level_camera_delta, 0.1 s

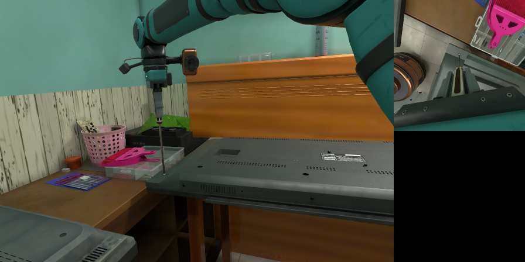R -118 90 748, 1 100 1, -28 0 96, 28. Camera 320, -1 20 98, 100 5 0

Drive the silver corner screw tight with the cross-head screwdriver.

R499503500500513501472
